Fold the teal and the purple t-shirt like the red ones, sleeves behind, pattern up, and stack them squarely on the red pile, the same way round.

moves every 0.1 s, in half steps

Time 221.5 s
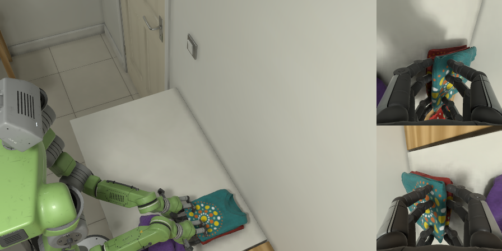C553 R533897416563574524435567464027t518479646i518522646m482522646r482479646e423859371 L520898443563574525565433536028t518523647i518479647m482478647r482522647e408855453

Rt500501500i500499500m500498500r500501500 Lt500497500i500505499m500505499r500495499
Lt500493498i500511497m500511497r500489497
Lt500499500i500501500m500500501r500499500
L497498501i500497501m500497501r500503501
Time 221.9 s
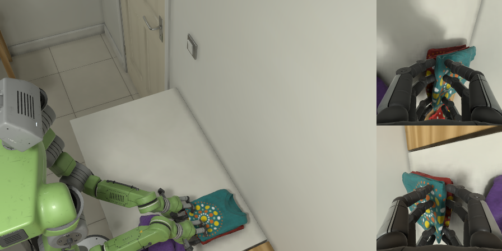C553 R533897416563574524435567464025t518479646i518520646m482521646r482480646e423859371 L520897442563574525565433536016t518517646i518485645m482485645r482515645e408855453

hold
hold
hold
R496498500 L496498498i500499500
R492498498 L493498497
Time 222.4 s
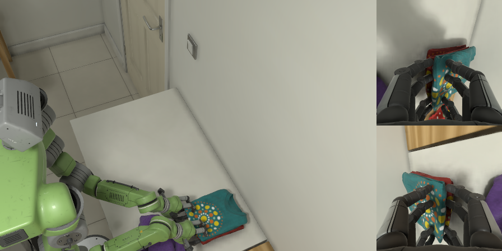C553 R533897416563574524435567464025t518479646i518520646m482520646r482480646e423859371 L520897442563574525565433536023t518519647i518481647m482480647r482520647e408855453

R487498494 L487498494
R482496492 L482496492
R476492489 L476492489
R473488487 L473488487
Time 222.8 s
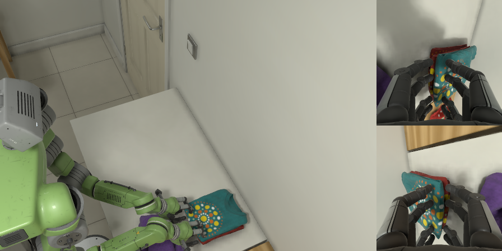C553 R529896415563574524435567464025t518479646i518520646m482520646r482480646e419859369 L517896441563574525565433536024t518519647i518480647m482480647r482520647e406856454

R471478487499500502500 L470478488498500504500
R471470487498500504500 L469470486497500505500
R469466486497500507500 L471464487497500507500
R467464485496500509500 L470464488496500509500
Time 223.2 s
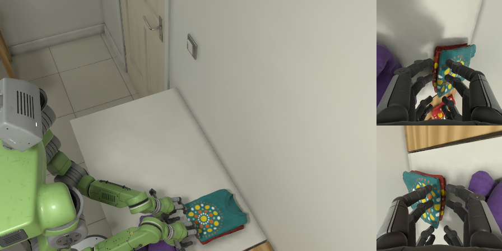C553 R523891411561576524433565463025t518479646i518520646m482520646r482480646e415857368 L510891438560576523567436537024t518520647i518480647m482480647r482520647e403856454

R468464483495500511500 L467466491496502509500
R469466481495502511500 L464466497495502511500
R471466478494502513500 L462468502494500513500
R472468476493502515500 L461468508495500515500
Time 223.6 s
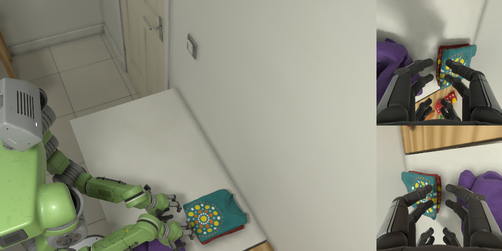C553 R517884407555581520428558461025t518479646i518520646m482520646r482480646e414856368 L503884437555581520572442539024t518520647i518480647m482480647r482520647e401855454

R474470475492500516500 L460470515494500517500
R475472473493500519500 L459470518494500517500
R477474469493502519500 L456474524495500520500
R478474468493502521500 L456474528494500522500
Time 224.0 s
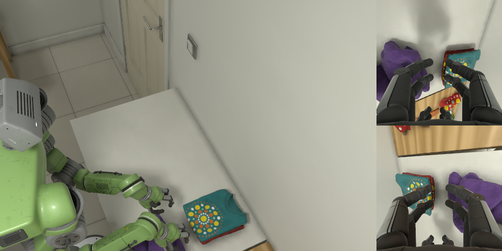C553 R512878401544588516421547460025t518479646i518520646m482520646r482480646e417854369 L494878440544588516579453541024t518520647i518480647m482480647r482520647e400853456

R478476466492500523500 L454476532493500521500
R479478464492500523500 L455478536494502523500
R481480465492502523500 L456482539494502523500
R484484468492502523500 L457484540494500523500
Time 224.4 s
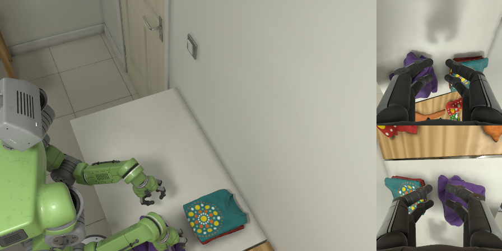C553 R507874394530595511415532458025t518479646i518520646m482520646r482480646e422851372 L485874447530595511585469542024t518520647i518480647m482480647r482520647e400849458

R487488472493500521500 L463488538494498522500
R490490473494500517500 L470490532496500518500
R492492479495500515500 L474492528498500514500
R492494483497500512500 L479494521497500512500
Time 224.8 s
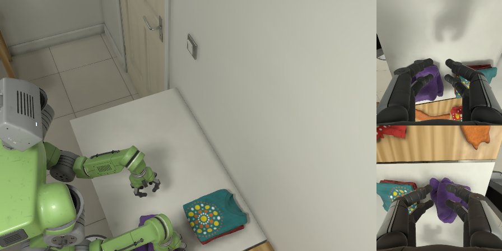C553 R505872388517598508411518457025t518479646i518520646m482520646r482480646e426845373 L478872454517598507589481543024t518520647i518480647m482480647r482520647e399845460

R494496489497500507500e504492500 L484496515498500510500e496478505
R497496492497500505500 L490498508
R497498497
L497500503
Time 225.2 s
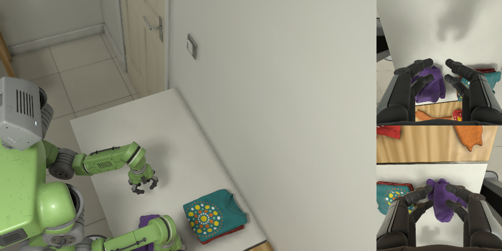C553 R504871386512599506411514457025t518479646i518520646m482520646r482480646e428843373 L476871456513599506589486543024t518520647i518480647m482480647r482520647e398842460

hold
hold
hold
hold
R498500499 L499500497
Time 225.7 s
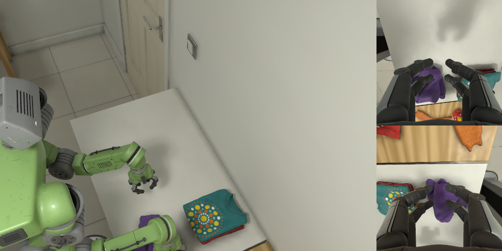C553 R504871386512599506411514457025t518479646i518520646m482520646r482480646e428843373 L476871456513599506589486543024t518520647i518480647m482480647r482520647e398842460

hold
hold
hold
R497500505t500493500i500507500m500507500r500493500 L500500504t500506500i500495500m500495500r500505500
R494502513t500492500i500509500m500509500r500491500 L499500511t500511500i500489500m500489500r500511500
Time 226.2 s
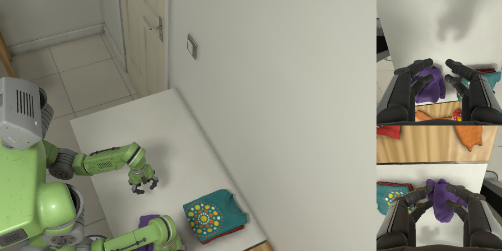C553 R504871387512599506411514457028t518478646i518522646m482521646r482478646e428843373 L476872456513599506589486543026t518521647i518479647m482479647r482521647e399842460

R490506522499500502500i500507500 L502498521501500498500t500515500i500485500m500484500r500516500
R487510534e496498498 L503498528502500496500t500517500i500482500m500482500r500518500
R484514545498500504500e498502499 L503498537503500493500t500517500i500482500m500482500r500518500
R481518555498500504500e502504501 L503498546504500491500t500518500i500481500m500482500r500518500
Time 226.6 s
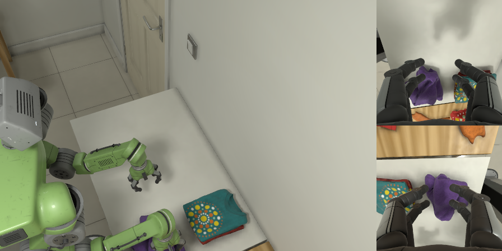C553 R502874393511599505411512457041t518472646i518529646m482529646r482471646e427844373 L477871462515599507589483542066t518541647i518460647m482460647r482540647e398843461

R478522562497500505500e504502502 L504496553505500489500t500517500i500482500m500482500r500518500
R476524566497500505500e505502503 L504494557506500487500r500512499e478496505
R476526566497500505500e509506504 L503494556509500486500e472494504
R480528563498500504500 L500494553508498484500
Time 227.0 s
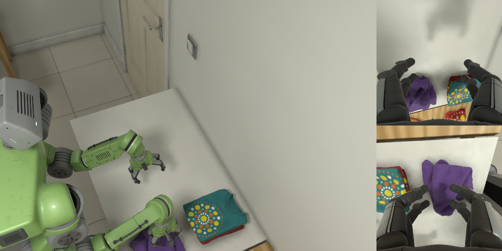C553 R497879407507600502410507457041t518472646i518529646m482529646r482471646e429844374 L479870474524597511587474542099t518558647i518443647m482443647r482557647e394843462

R479530559500500504500 L498494547508500482500r500501500
R482528553500500504500 L497492545509500480500
R482530549500500504500 L493494543511500481500
R483530547500500504500 L491492542512500479500
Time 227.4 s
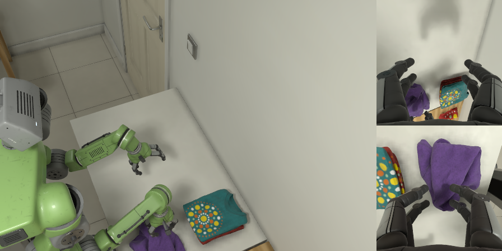C553 R494886419504600501410504457041t518472646i518529646m482529646r482471646e432847376 L479869484536592517583460540100t518558647i518442647m482442647r482558647e388847462

R484530545498500504500 L490488541513500477500
R486532544498500504500 L489484539512500475500
R489532539 L489482534513498473500
R491534529501500503500 L487482529515498472500
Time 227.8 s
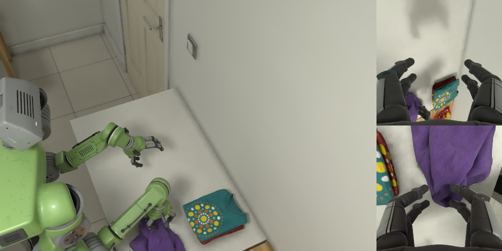C553 R491893428501600499410500457041t518472646i518529646m482529646r482471646e435850379 L477866493552582524574443536100t518558647i518442647m482442647r482558647e378850460

R493534515 L488484521515500472500
R496534505 L489486515513500473500
R498532499 L490488511512500475500
R498528499 L492490507513500477500
